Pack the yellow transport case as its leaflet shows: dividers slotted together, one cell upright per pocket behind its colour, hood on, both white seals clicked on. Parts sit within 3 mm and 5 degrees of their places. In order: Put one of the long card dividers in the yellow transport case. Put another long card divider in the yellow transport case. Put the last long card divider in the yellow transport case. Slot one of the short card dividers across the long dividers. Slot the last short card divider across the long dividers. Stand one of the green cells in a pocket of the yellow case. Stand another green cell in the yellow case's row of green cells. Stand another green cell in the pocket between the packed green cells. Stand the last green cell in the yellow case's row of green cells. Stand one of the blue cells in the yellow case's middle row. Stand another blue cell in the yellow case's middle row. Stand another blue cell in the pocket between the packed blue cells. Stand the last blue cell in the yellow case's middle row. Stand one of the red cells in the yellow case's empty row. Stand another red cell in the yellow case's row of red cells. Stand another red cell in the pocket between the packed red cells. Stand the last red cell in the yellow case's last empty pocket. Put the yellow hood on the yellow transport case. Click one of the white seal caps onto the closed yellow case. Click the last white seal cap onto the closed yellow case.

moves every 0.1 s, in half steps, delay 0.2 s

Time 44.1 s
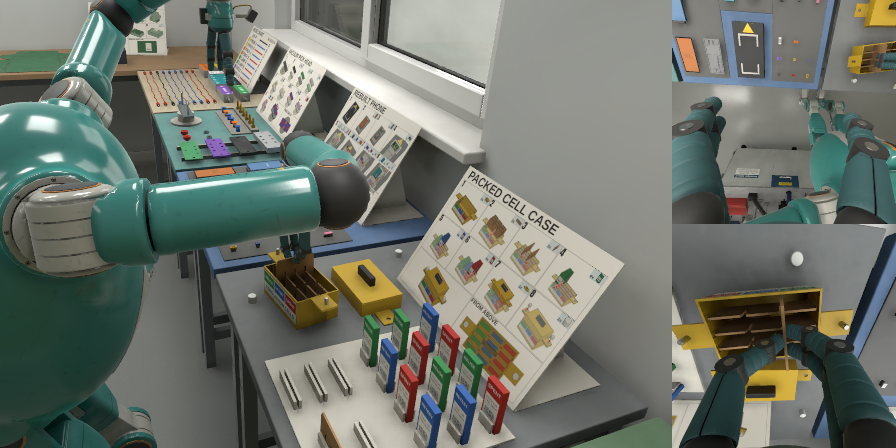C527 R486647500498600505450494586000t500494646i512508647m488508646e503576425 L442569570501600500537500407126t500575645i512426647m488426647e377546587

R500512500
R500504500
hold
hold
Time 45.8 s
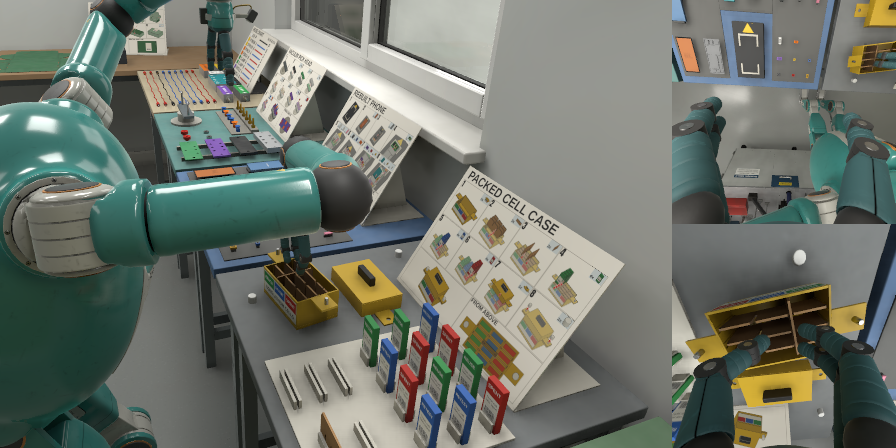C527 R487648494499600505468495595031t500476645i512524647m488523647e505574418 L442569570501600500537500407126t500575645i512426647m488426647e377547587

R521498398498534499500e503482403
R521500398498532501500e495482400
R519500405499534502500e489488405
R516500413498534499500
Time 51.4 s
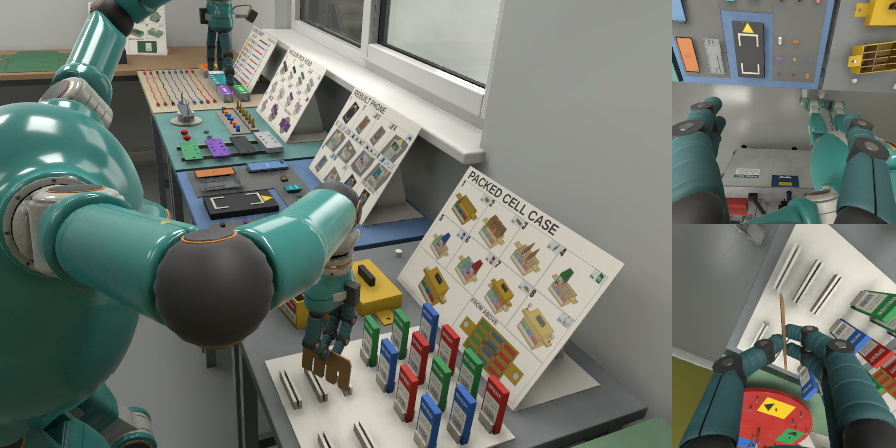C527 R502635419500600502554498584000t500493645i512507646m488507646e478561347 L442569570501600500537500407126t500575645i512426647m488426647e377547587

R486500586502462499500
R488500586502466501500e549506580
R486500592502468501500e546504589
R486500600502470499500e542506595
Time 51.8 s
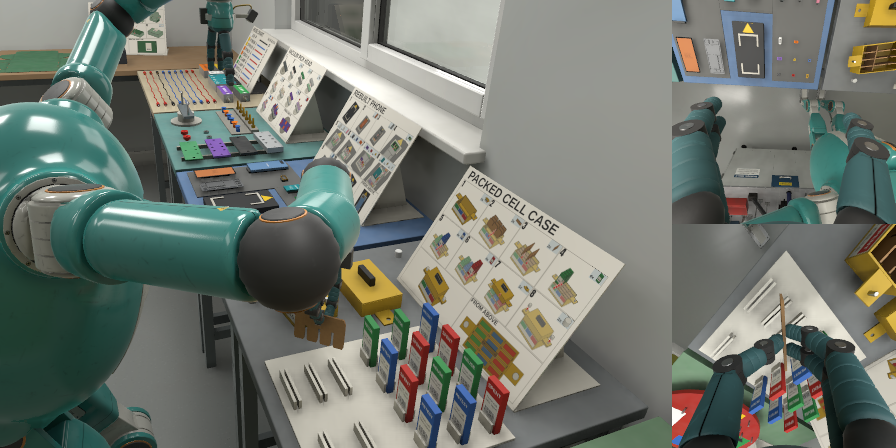C527 R499635442500600503525497597000t500493645i512507646m488507646e495564367 L442569570501600500537500407126t500575645i512426647m488426647e377547587

R484500606502470499500e537508603
R484500606502468501500e530510607
R485500604502466501500e521510603
R486502594502464499500
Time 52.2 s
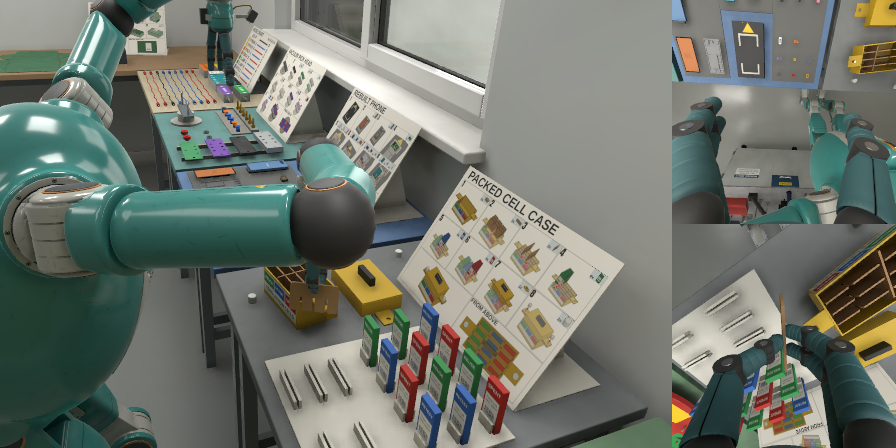C527 R496635462499600503505497600000t500493645i512507646m488507646e501565383 L442569570501600500537500407126t500575645i512426647m488426647e377547587

R487504584502462499500
R489504570502462499500
R493504556504464499500
R495504538502464499500
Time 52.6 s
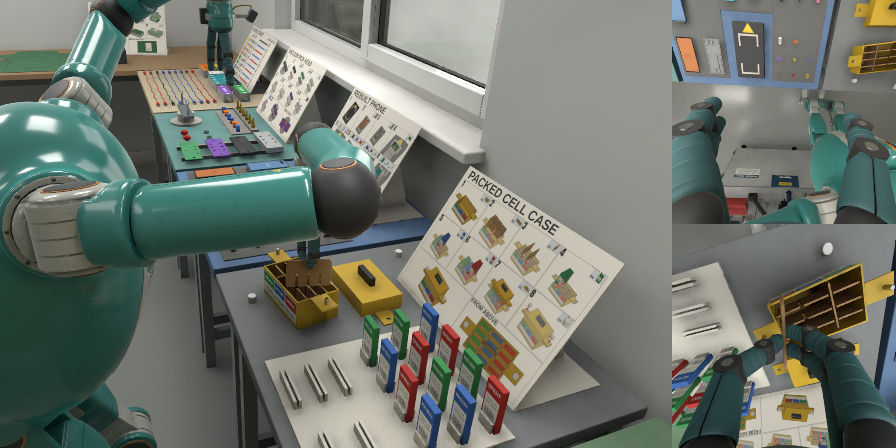C527 R493636482498600504477496597000t500493645i512507646m488507646e505567404 L442569570501600500537500407126t500575645i512426647m488426647e377546587

R497506524502466501500
R498504514502474501500
R500502506502484499500
R499500502501492498500
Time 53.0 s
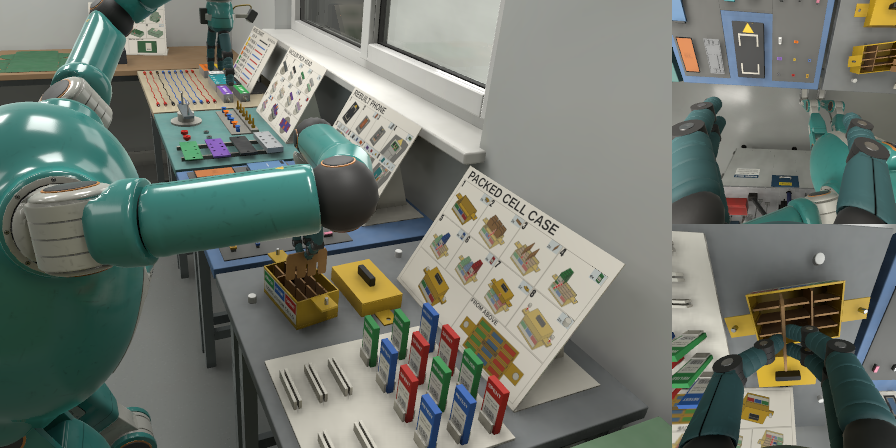C527 R492637490497600505451494587000t500493645i512507646m488507646e505570413 L442569570501600500537500407126t500575645i512426647m488426647e377546587

hold
hold
hold
R501508498502498501500
R501518498e501504498
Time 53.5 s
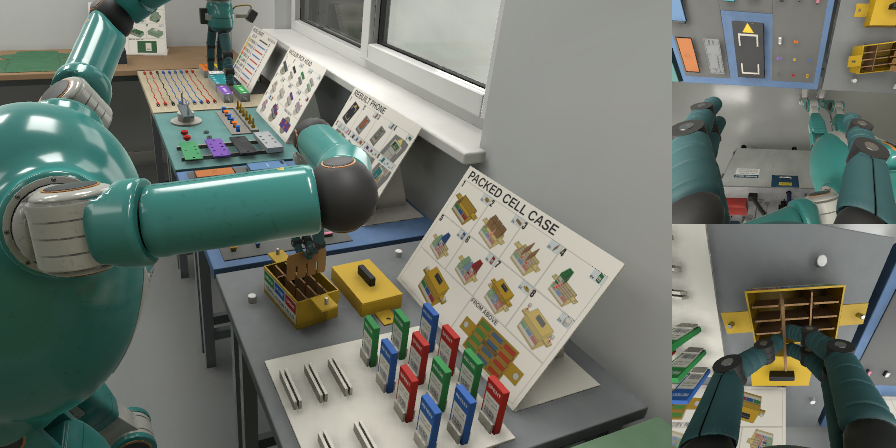C527 R492637490498600505448495585000t500493645i512507646m488507646e505570414 L442569570501600500537500407126t500575645i512426647m488426647e377546587

R501522498
R500524500
R500526500
R500528500
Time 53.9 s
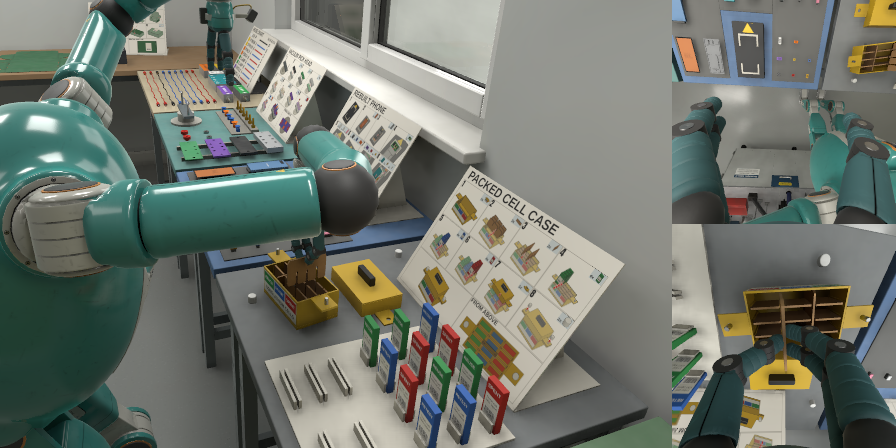C527 R492641490497600506447494585000t500493645i512507646m488507646e505572413 L442569570501600500537500407126t500575645i512426647m488426647e377546587

R500532500
R500538500
R500536500
R500528500
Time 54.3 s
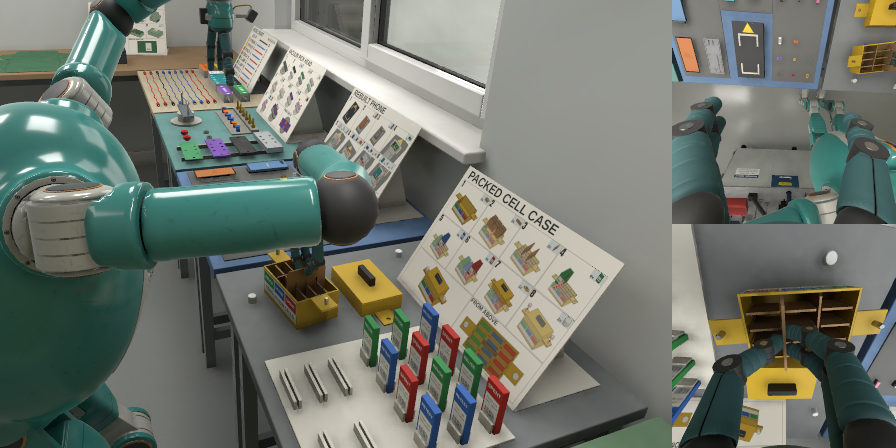C527 R492649490497600506447494585000t500493645i512507646m488507646e505576414 L442569570501600500537500407126t500575645i512426647m488426647e377546587

R500514500
hold
R500500500
hold
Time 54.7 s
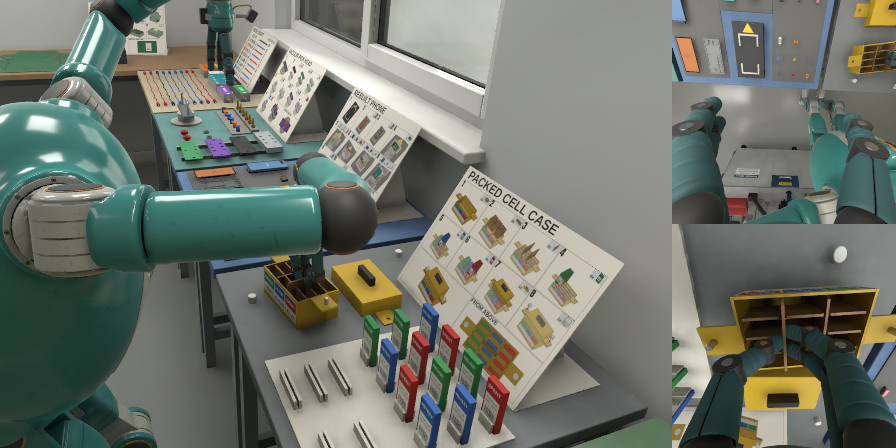C527 R492652490497600506447494585000t500493645i512507646m488507646e505578414 L442569570501600500537500407126t500575645i512426647m488426647e377546587

Rt500511495i500491497m500490496
R500498500t500504499i500497499m500497499
R500494500t500499500i500501500m500501500
R500490500t500498500i500502500m500502500
R500488500t500497499i500503499m500503499
R500488500t500496499i500504499m500504499
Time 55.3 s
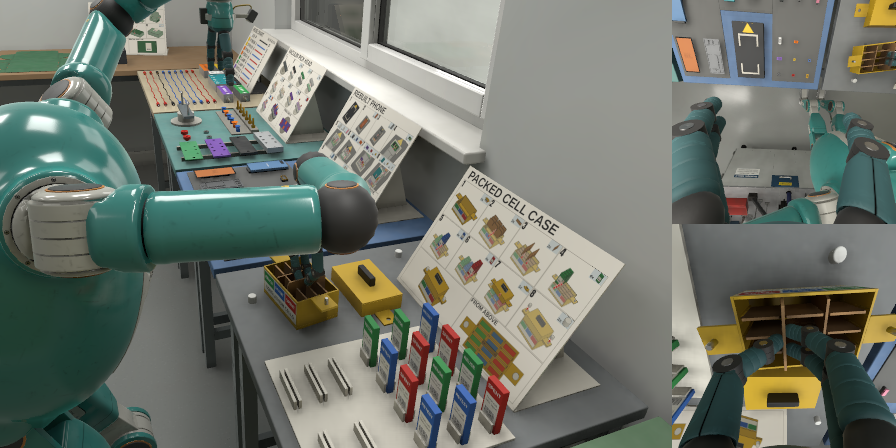C527 R492652490497600506447494585000t500492646i512509647m488508647e505578414 L442569570501600500537500407126t500575645i512426647m488426647e377546587

R500484500t500488500i500511500m500511500
R504476495t500482500i500517500m500517500
R507468490499502502500t500485501e499476489
R510474486498514501500i500509500
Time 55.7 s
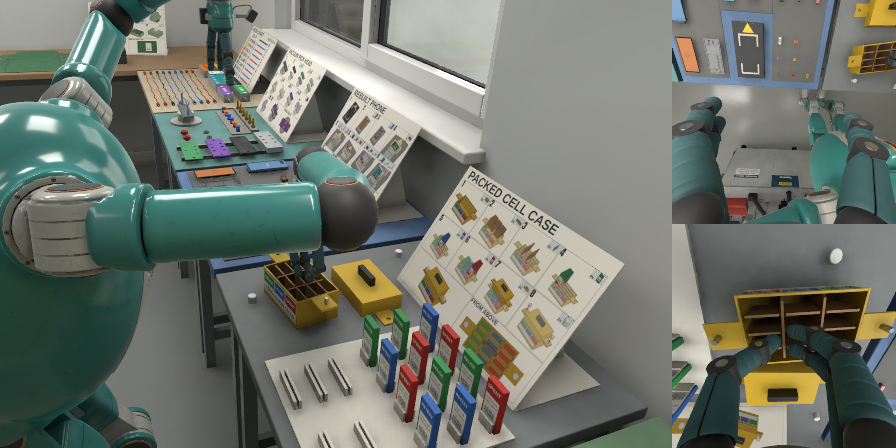C527 R492648490497600506447494585015t500483645i512516646m488516646e505576413 L442569570501600500537500407126t500575645i512426647m488426647e377546587

R510482486498528499500m500504500
R511490485498536499500
R516488482500538500500
R517490478499536502500
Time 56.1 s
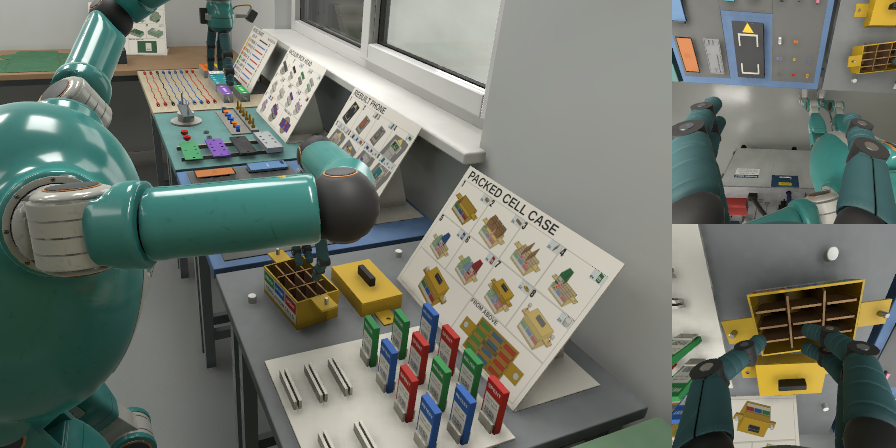C527 R494644487497600505456494590038t500472646i512527646m488527646e505573411 L442569570501600500537500407126t500575645i512426647m488426647e377546587

R518490476498536501500
R521492473498538499500
R523494472498538499500
R525496468498536501500e499488470
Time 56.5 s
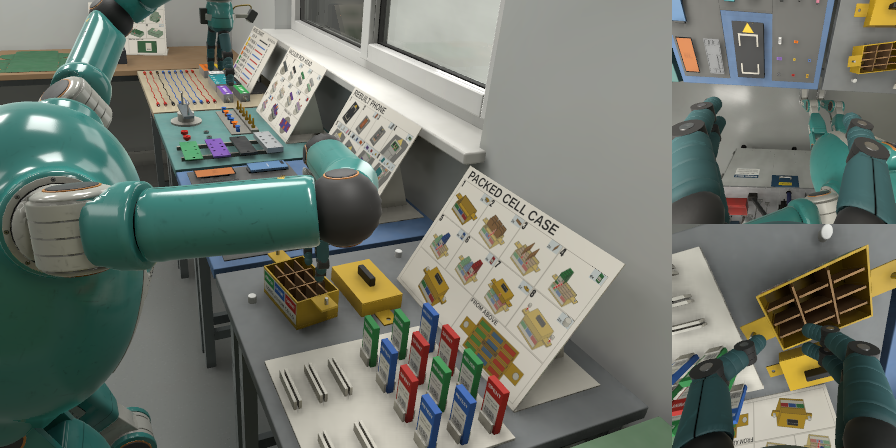C527 R498641482498600505483495598039t500471646i512527646m488527646e505571406 L442569570501600500537500407126t500575645i512426647m488426647e377546587

R528496465498536501500
R531496461498538499500
R531498459498538499500
R534500456498538499500
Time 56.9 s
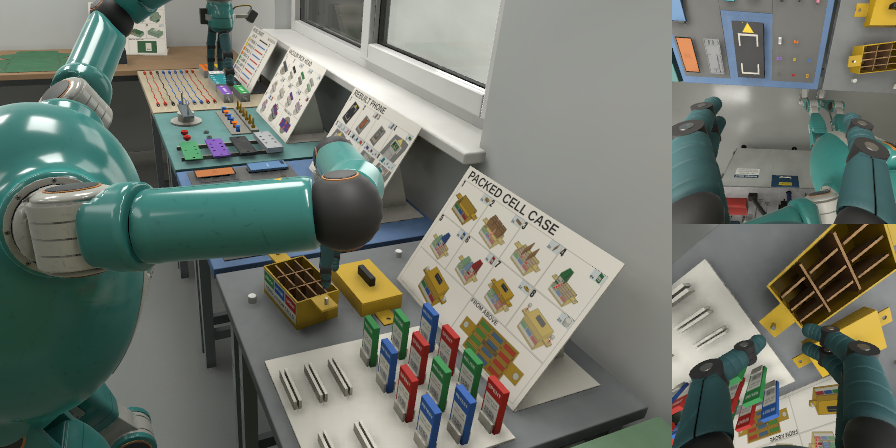C527 R504640474500600504515496599039t500471646i512527646m488527646e505569397 L442569570501600500537500407126t500575645i512426647m488426647e377547587

R537502453500536500500
R537502453499536502500
R532502457498538501500
R528502463498538499500
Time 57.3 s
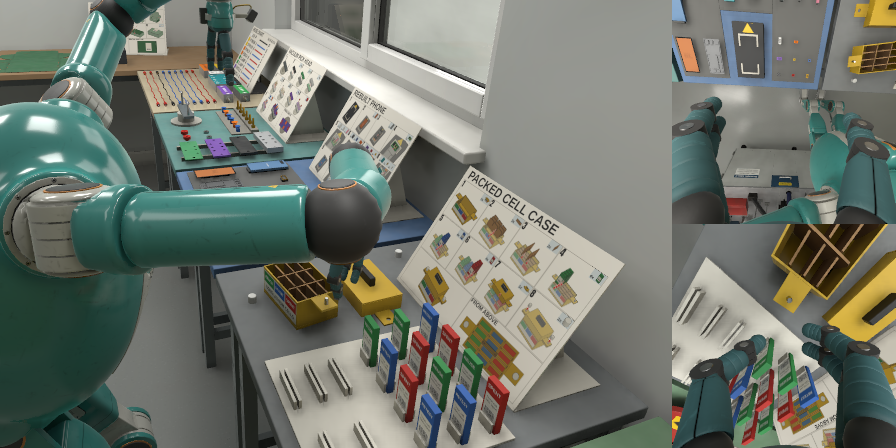C527 R511640466501600503540497592039t500471646i512527646m488527646e504569390 L442569570501600500537500407126t500575645i512426647m488426647e377547587

R527502466498538499500e494494479
R523502472498536499500e495492484
R520502477498536499500e495492488
R516504482498538499500
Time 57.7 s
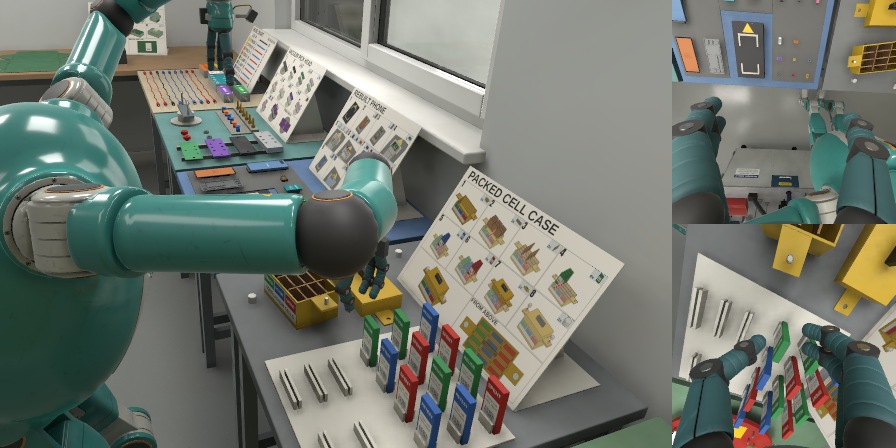C527 R518641456501600501567498574039t500471646i512527646m488527646e502568383 L442569570501600500537500407126t500575645i512426647m488426647e377547587

R513502485498538499500
R508506488499536502500
R507504492499532502500
R506504495498524499500
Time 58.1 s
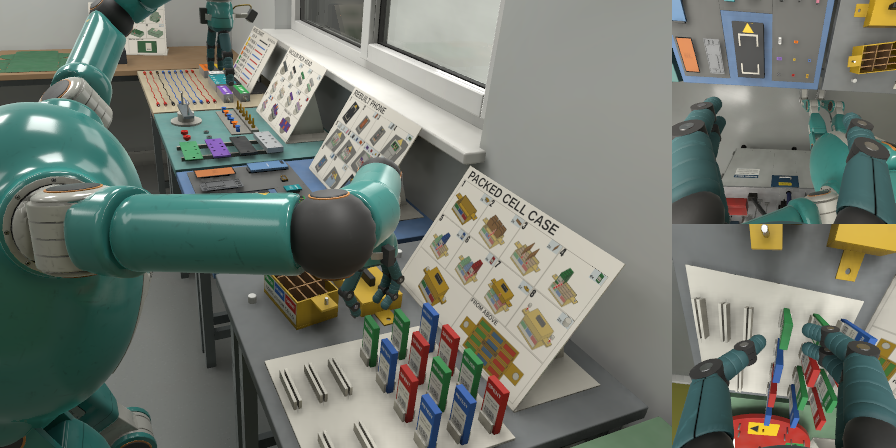C527 R521641452501600500585499553039t500471646i512527646m488527646e502568381 L442569570501600500537500407126t500575645i512426647m488426647e377547587

R502502499498516499500
R499500502500508500500
hold
hold
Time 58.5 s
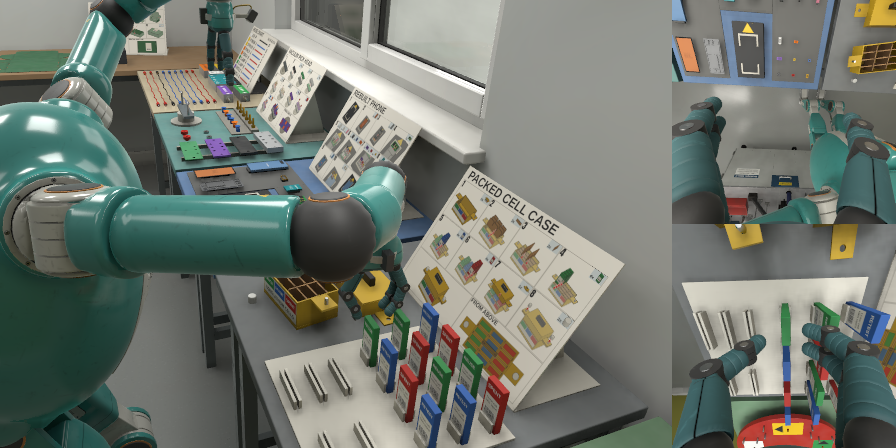C527 R522642451501600499593500538039t500471646i512527646m488527646e502568381 L442569570501600500537500407126t500575645i512426647m488426647e377547587

hold
R502516499t500506499i500496500m500496500
R504530499
R502532499i500496500
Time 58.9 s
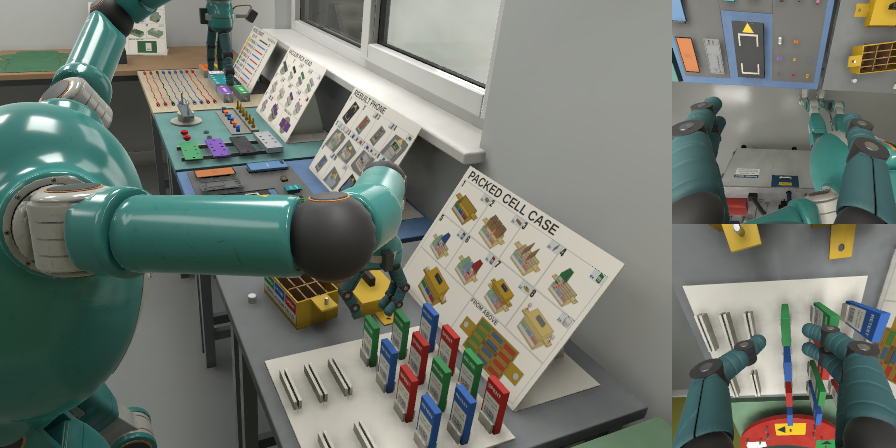C527 R522642452501600499593500538039t500472646i512527646m488527646e502568381 L442569570501600500537500407126t500575645i512426647m488426647e377547587

R501526498t500504500i500496500m500496500
R500516500t500504500i500496500m500496500
Ri500496500m500496500
Rt500504500i500496500m500496500
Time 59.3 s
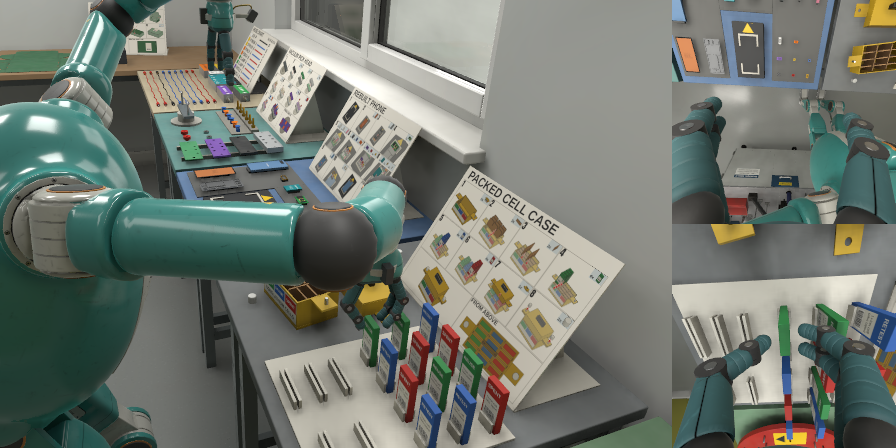C527 R523648451501600499593500538027t500478645i512522646m488523646e502571382 L442569570501600500537500407126t500575645i512426647m488426647e377547587

Rt500504500i500496500m500496500
Ri500496500m500496500
Rt500504500i500496500m500496500
Rt500504500i500496500m500496500
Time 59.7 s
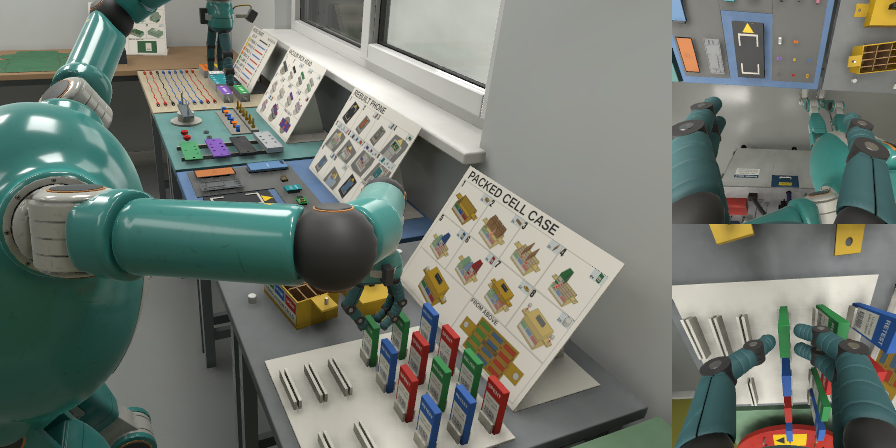C527 R523649451501600499593500538017t500483645i512517646m488517646e502571382 L442569570501600500537500407126t500575645i512426647m488426647e377547587

Ri500496500m500496500
Rt500504500i500496500m500496500
R500498500t500499500i500495500m500496500
R500492500t500503499i500497499m500498499
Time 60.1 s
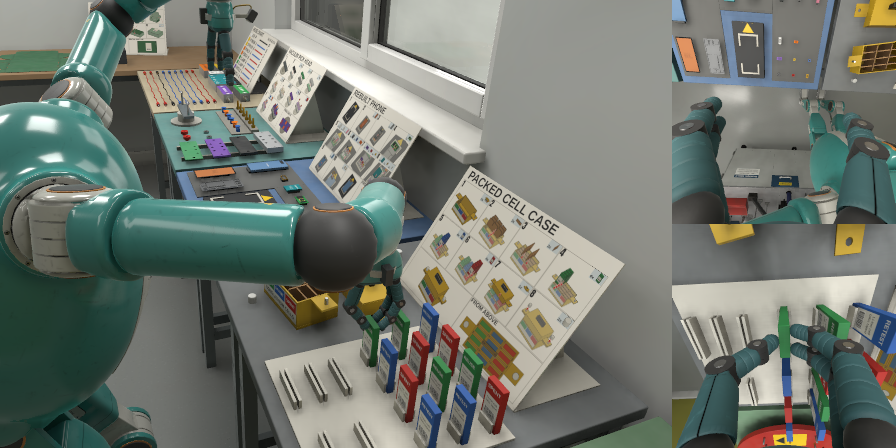C527 R523649451501600499593500538010t500486645i512514647m488514646e502571382 L442569570501600500537500407126t500575645i512426647m488426647e377547587

R500484500t500513494i500491496m500491496
R500478500t500523488i500485492m500485493
R500474500t500524487i500483492m500483492
R500466500i500482492m500483492
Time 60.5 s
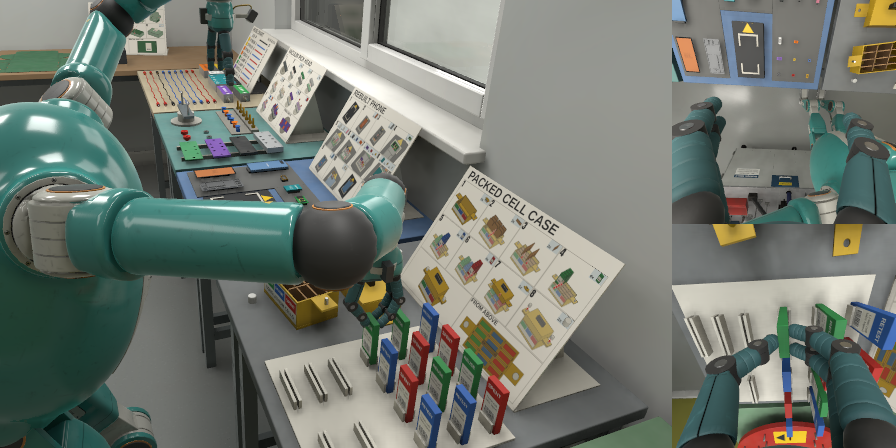C527 R523646451501600500593500538007t500488645i512512646m488512646e502570382 L442569570501600500537500407126t500575645i512426647m488426647e377547587

R497456503500498500500
R482440518500494500500e496468507
R466428536501492498500e497458522
R448438555501492498500
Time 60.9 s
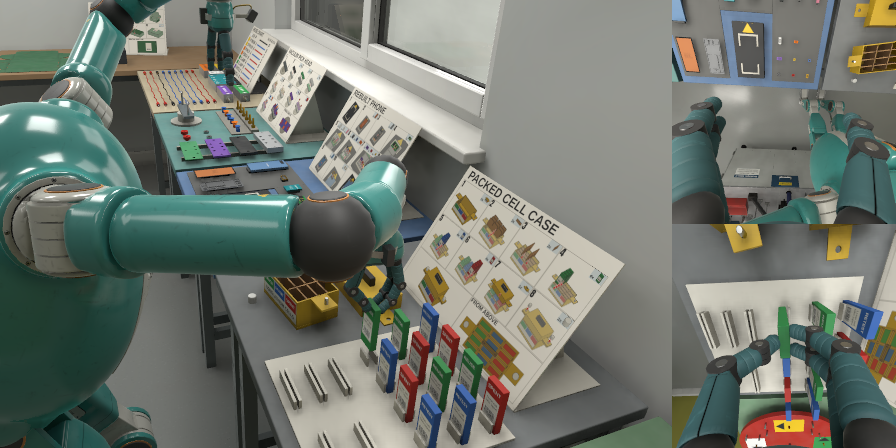C527 R522638452501600500592499539006t500489644i512512646m488512646e501567381 L442569570501600500537500407126t500575645i512426647m488426647e377547587

R433458567500492500500
R429472574500494500500
R426484578500494500500
R424494577500494500500
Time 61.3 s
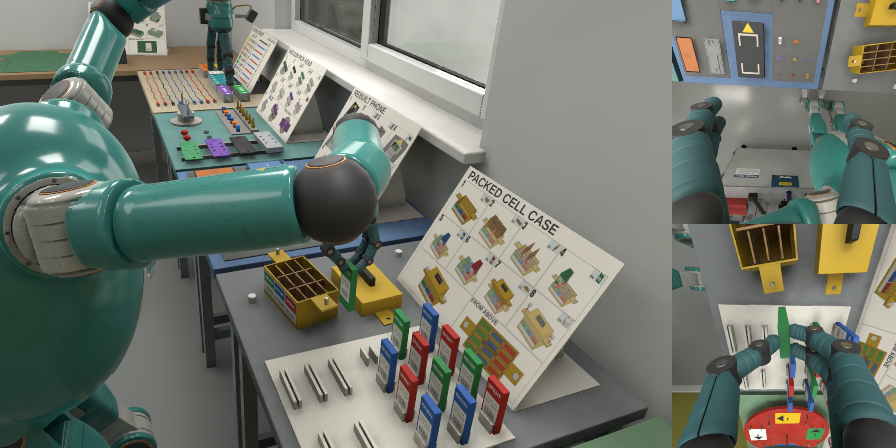C527 R510626465502600500590498544006t500489644i512512646m488512646e502560389 L442569570501600500537500407126t500575645i512426647m488426647e377547587

R423498579502494501500e500490584
R423500579502494501500e495490586
R426500578502496499500e490494587
R427500576502496499500e484492587
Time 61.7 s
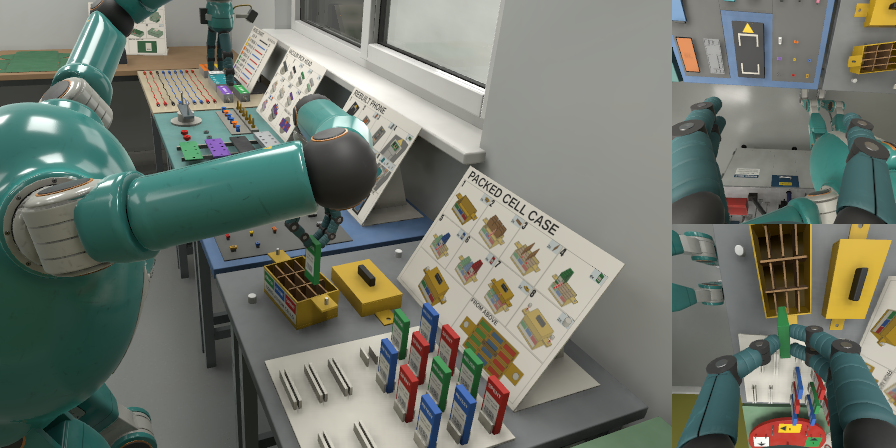C527 R494625482502600501588498548006t500489644i512512646m488512646e503559406 L442569570501600500537500407126t500575645i512426647m488426647e377547587

R433500567500494500500e482496580
R448500553
R467500534500498500500
R483498516
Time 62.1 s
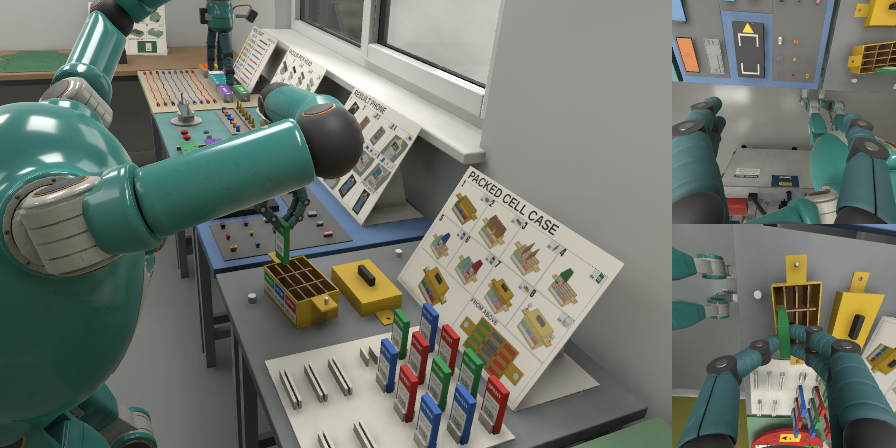C527 R478625498503600501586497552006t500489644i512512646m488512646e500557425 L442569570501600500537500407126t500575645i512426647m488426647e377547587

R494500505502498501500
hold
hold
R500512500502500499500
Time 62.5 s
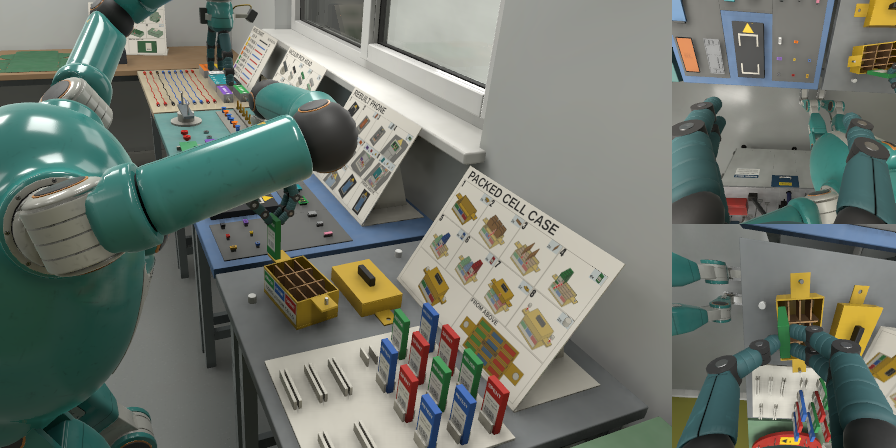C527 R475625501503600501585497552006t500489644i512512646m488512646e498557430 L442569570501600500537500407126t500575645i512426647m488426647e377547587

R500526500
R502536499
R502540499
R500538500
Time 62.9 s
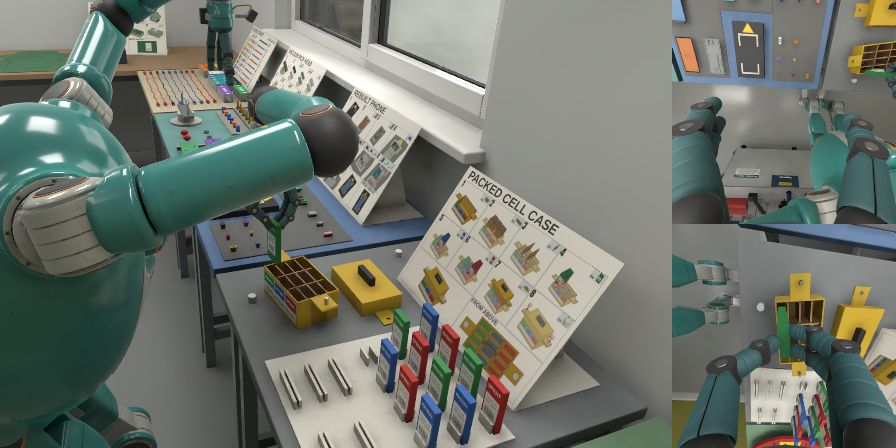C527 R475628501503600502585496552006t500489644i512512646m488512646e499559430 L442569570501600500537500407126t500575645i512426647m488426647e377547587

R498532501
R500536500
R501542498
R500546500e500516508
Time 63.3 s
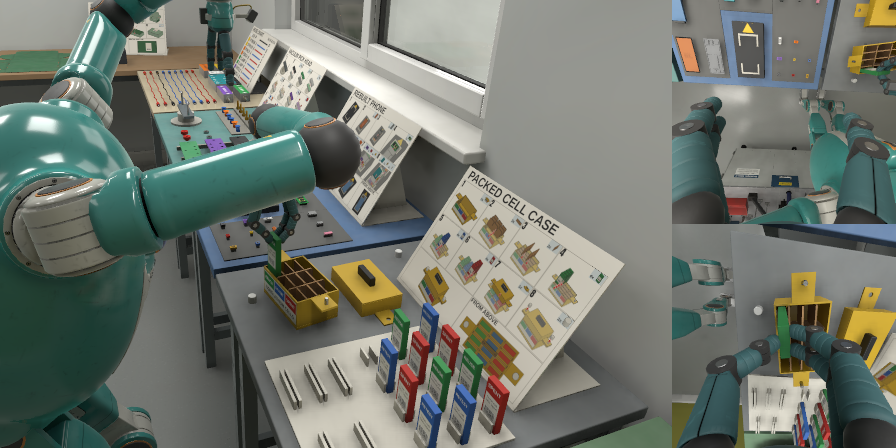C527 R475636501503600502585496553006t500489644i512512646m488512646e500563431 L442569570501600500537500407126t500575645i512426647m488426647e377547587

R500544500501500498500e500516508
R500536500
R499528498
R500512500
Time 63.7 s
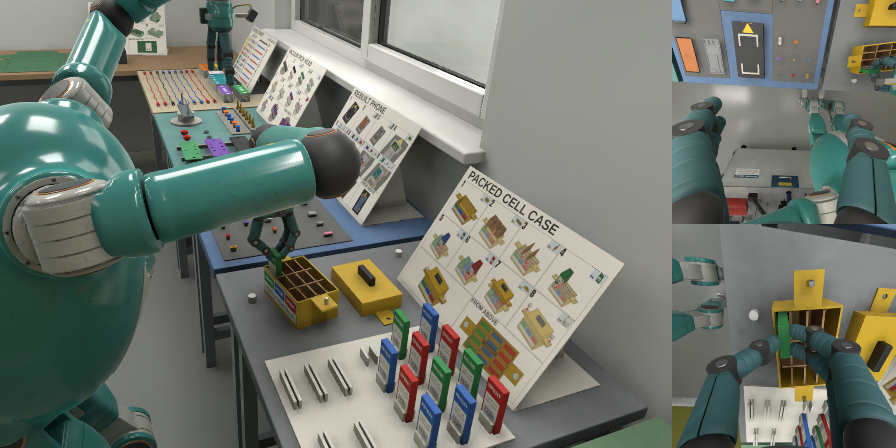C527 R475647501504600502585495553006t500489644i512512646m488512646e500569433 L442569570501600500537500407126t500575645i512426647m488426647e377547587

hold
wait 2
R502502501t500511495i500490496m500491496
Rt500500501i500499500m500499500
Rt500499500i500501500m500501500
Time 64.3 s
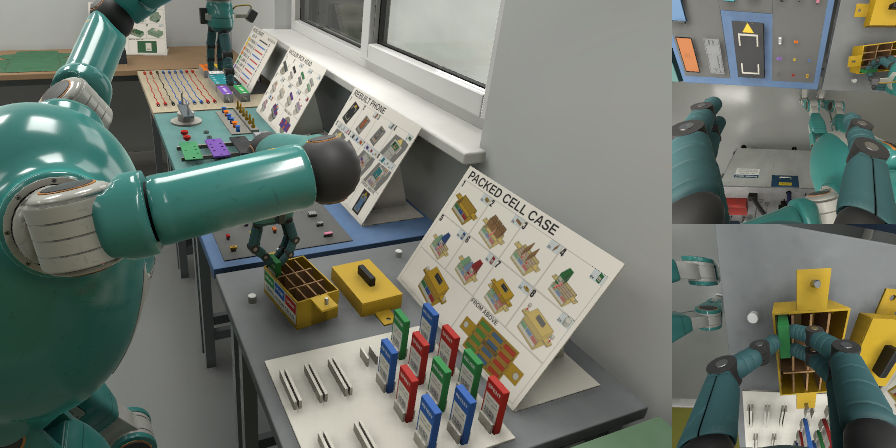C527 R475649501504600502585495553006t500489644i512512646m488512646e500570433 L442569570501600500537500407126t500575645i512426647m488426647e377547587

Rt500498500i500503500m500503500
R500496500t500497499i500504500m500504500
R500490500t500492500i500509500m500508500
R500482500t500486500i500513500m500512500
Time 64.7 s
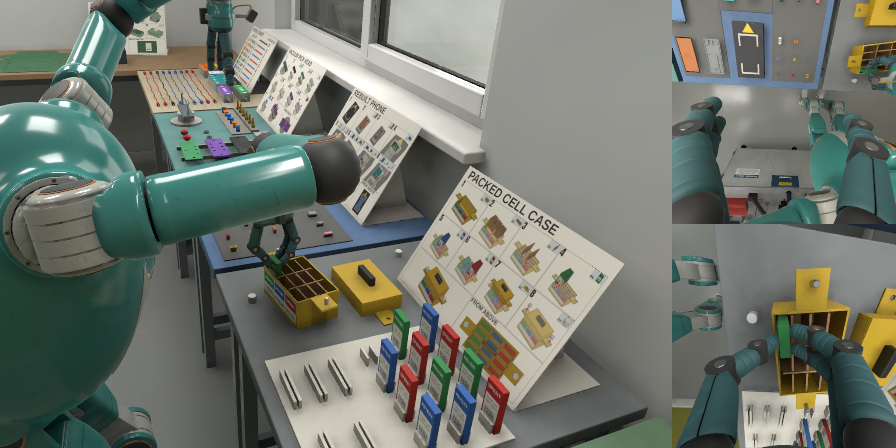C527 R475649501504600502585495553011t500486645i512514646m488514646e500570433 L442569570501600500537500407126t500575645i512426647m488426647e377547587

R501478498t500488501m500511500
R509476492499504502500
R524476482499506502500
R548478467499506502500t500498500
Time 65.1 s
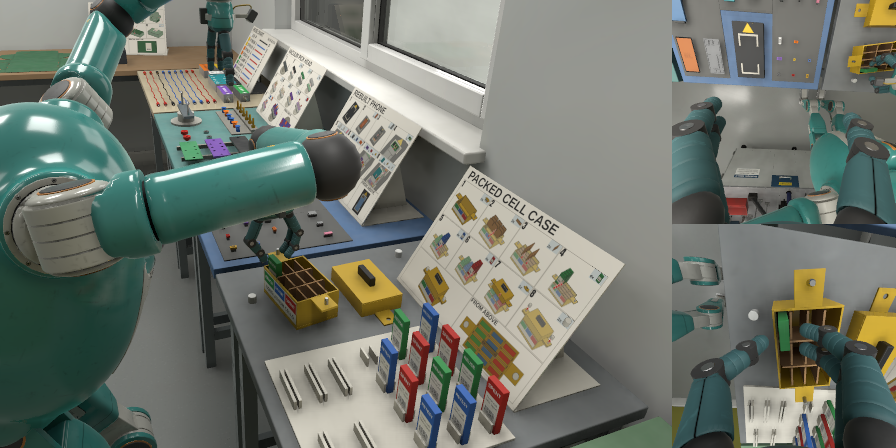C527 R476644500504600502586496552037t500473645i512527646m488527646e500568431 L442569570501600500537500407126t500575645i512426647m488426647e377547587

R569484452498506501500
R583490442498506501500e515488425
R588494437
R588496437500504500500
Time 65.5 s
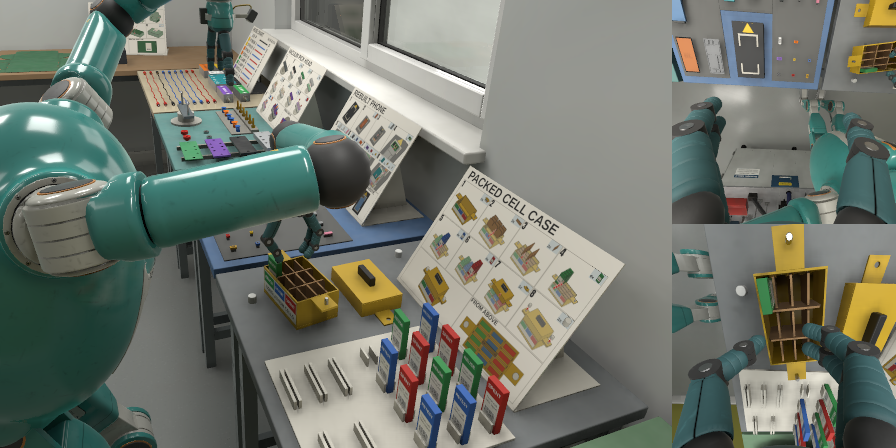C527 R490640491503600501588497548040t500471645i512528646m488528646e503566418 L442569570501600500537500407126t500575645i512426647m488426647e377547587

R586500437500506500500
R588498439498506499500
R588500439498504501500
R588502439499504502500e498502451
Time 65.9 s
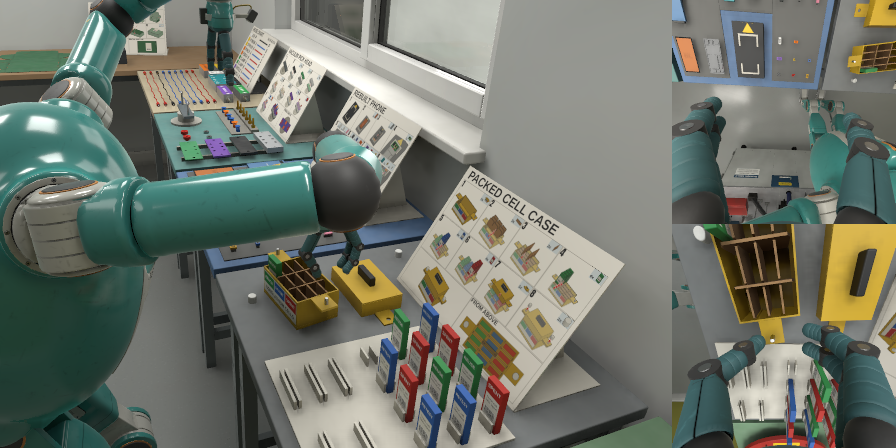C527 R507640478502600501589497545040t500471645i512528646m488528646e505566406 L442569570501600500537500407126t500575645i512426647m488426647e377547587

R586502438500504500500
R583502442500506500500
R577504446498506499500
R557508459498506499500
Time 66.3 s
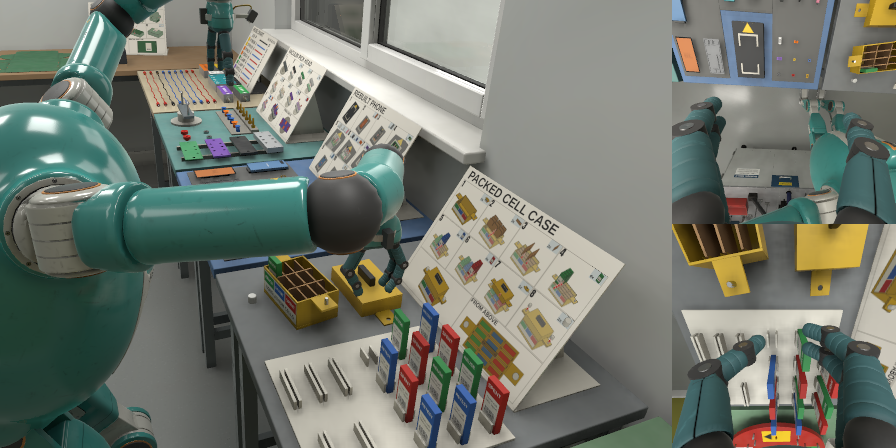C527 R528640463501600501591499541040t500471645i512528646m488528646e504568393 L442569570501600500537500407126t500575645i512426647m488426647e377547587

R537510474498506501500
R518506489
hold
hold
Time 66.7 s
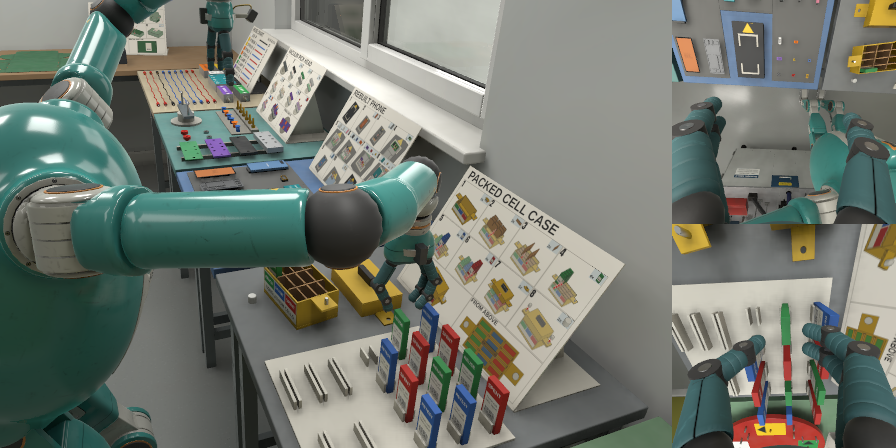C527 R537642457500600499593500538040t500471645i512528646m488528646e504569391 L442569570501600500537500407126t500575645i512426647m488426647e377547587

R499514502501502498500t500504500i500496500m500497500
R499528502t500505500i500495500m500496500
R499534502500502500500
R499528502t500504500i500495500m500496500e501506504
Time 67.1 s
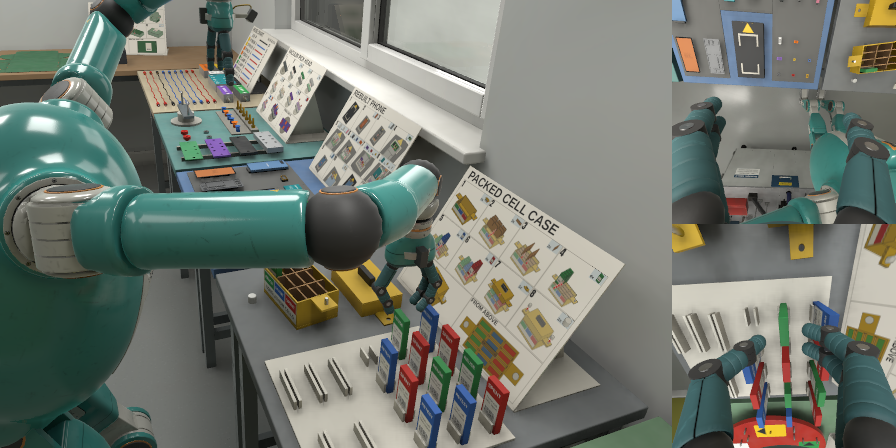C527 R537645457501600499593499537035t500474645i512525646m488526646e504571391 L442569570501600500537500407126t500575645i512426647m488426647e377547587

R500516500t500504500i500495500m500496500
Rt500504500i500495500m500496500
Rt500504500i500495500m500496500
Rt500504500i500495500m500496500
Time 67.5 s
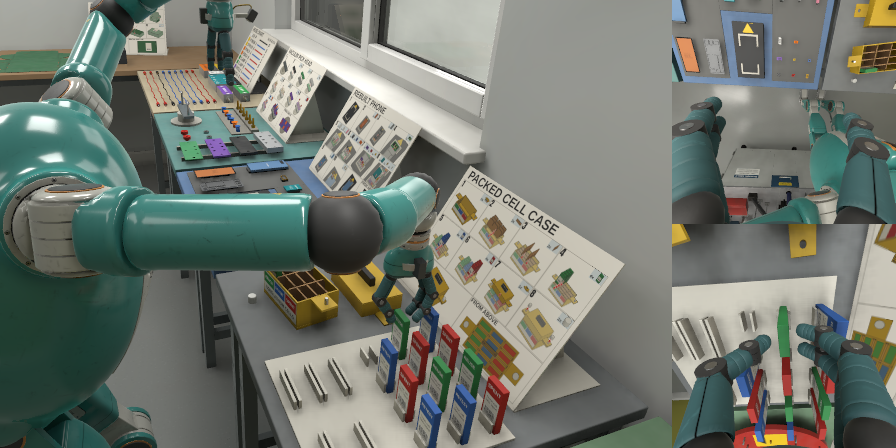C527 R537648457501600499593499537026t500478645i512520646m488522646e505572392 L442569570501600500537500407126t500575645i512426647m488426647e377547587

Rt500504500i500495500m500496500
Rt500504500i500495500m500496500
Rt500504500i500495500m500496500
Rt500504500i500495500m500496500
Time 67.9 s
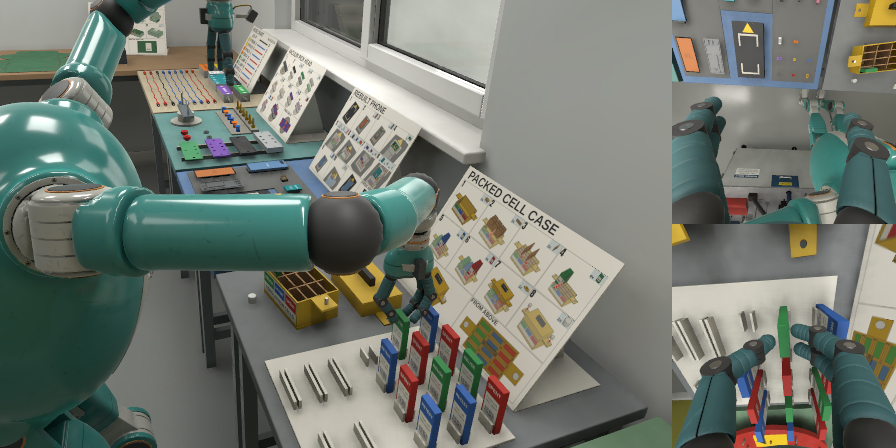C527 R537649457501600499593499537015t500483645i512514647m488517646e505572392 L442569570501600500537500407126t500575645i512426647m488426647e377547587

Rt500504500i500495500m500496500
Rt500499500i500500499m500496500
R500492500i500500499m500496500
R500484500t500505498i500495498m500498499
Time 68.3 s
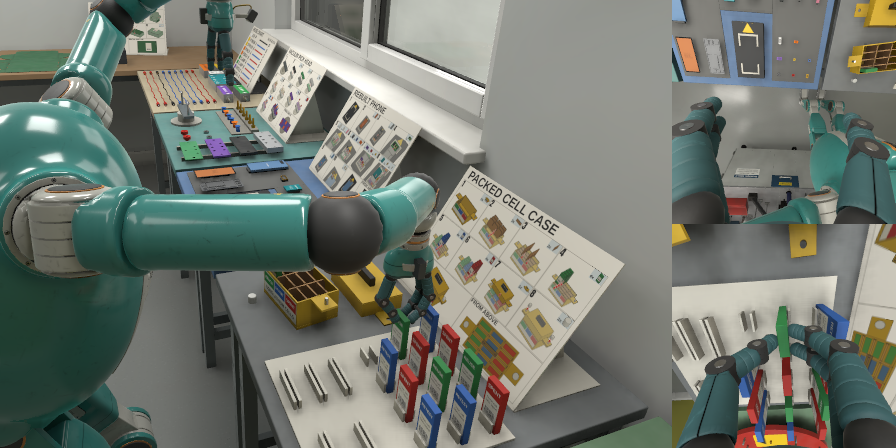C527 R537649457501600499593499537010t500486646i512511647m488513646e505572392 L442569570501600500537500407126t500575645i512426647m488426647e377547587

R499480502t500516494i500488496m500492497
R500478500t500524488i500482492m500486493
R500470500t500525487i500480491m500483492
R498462501502498501500
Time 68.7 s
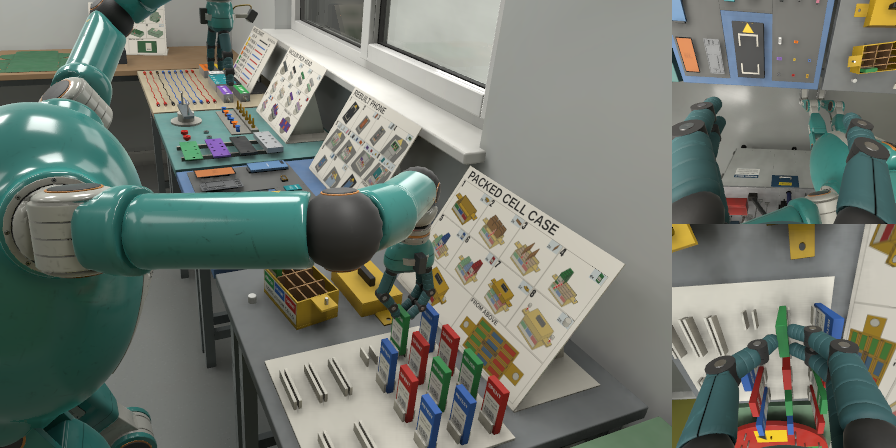C527 R537645457501600499593499537007t500487645i512510646m488512646e504571392 L442569570501600500537500407126t500575645i512426647m488426647e377547587

R489444509502496501500i500479490m500483492
R477428520500494500500
R461430538501492498500
R446444554501492498500e497466530
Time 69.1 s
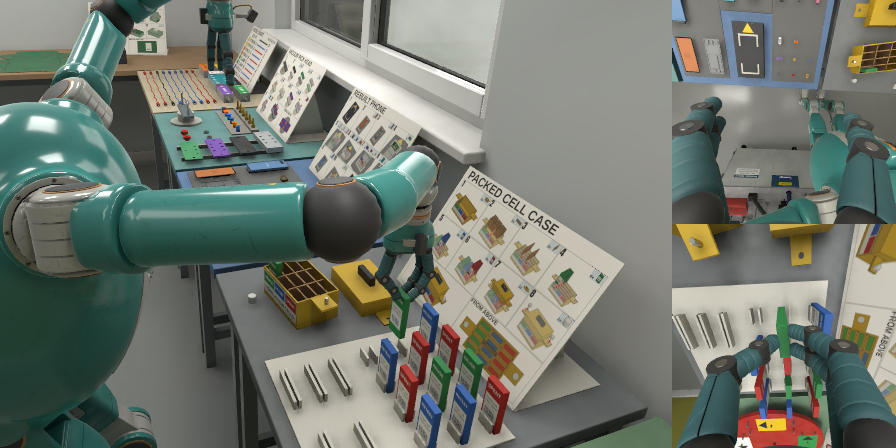C527 R534633459501600500592499539006t500488645i512510646m488512646e503565391 L442569570501600500537500407126t500575645i512426647m488426647e377547587

R434460564500494500500e498470541
R429474568500494500500e498476547
R426486569500494500500e499486556
R424494571500494500500
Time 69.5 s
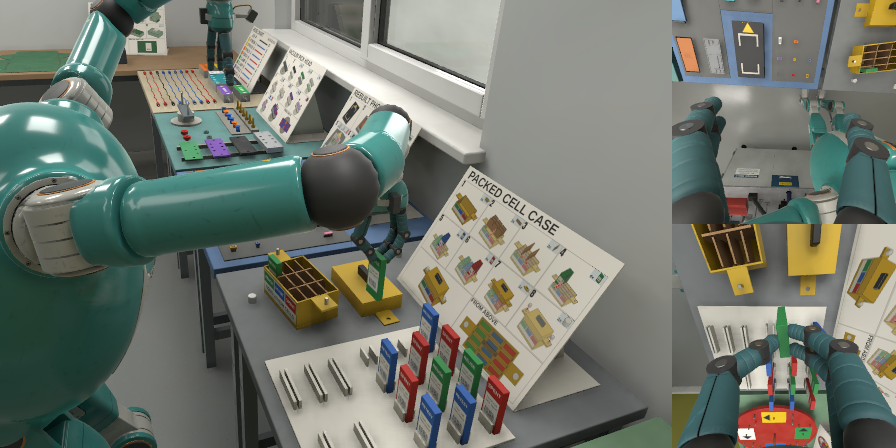C527 R521623473502600501590498544006t500488645i512510646m488512646e503559399 L442569570501600500537500407126t500575645i512426647m488426647e377547587

R426496571500496500500
R426500571500496500500
R426502571
R426502569502496501500e487496571
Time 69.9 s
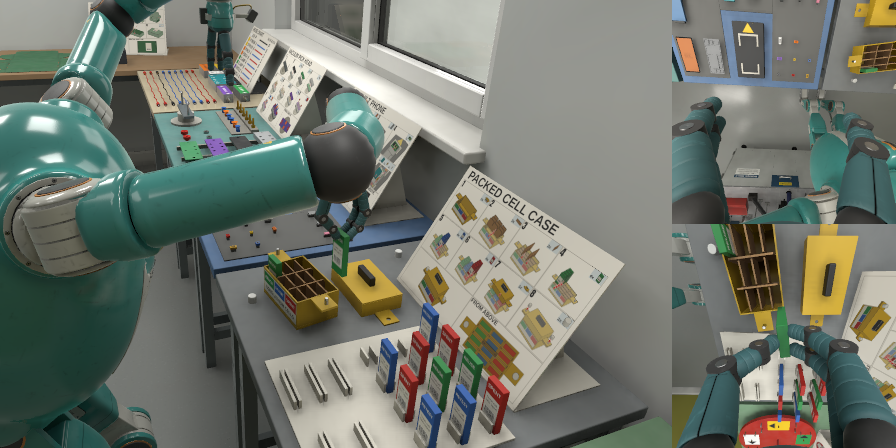C527 R507622486502600501588498547006t500488645i512510646m488512646e503558409 L442569570501600500537500407126t500575645i512426647m488426647e377547587

R429504566502496501500e481490568
R437506562500494500500e480496565
R452506546501494498500
R470508529502494499500
